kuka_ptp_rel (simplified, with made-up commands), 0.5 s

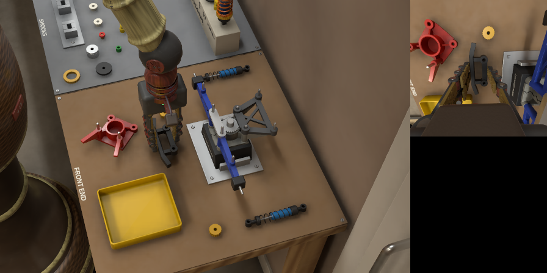R joints 3 23 41 92 0 25 -120, 549 -26 38, 0 0 -100, 89 45 0, 40. Torso joints 340. Camera 738 -822 1191, -7 57 -82, 99 15 2

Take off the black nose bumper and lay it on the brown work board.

PTP_REL {A1 -0.02, A2 0.92, A3 0.41, A4 -0.45, A5 0.01, A6 -0.88, A7 0.00}
GRIP(32.2)
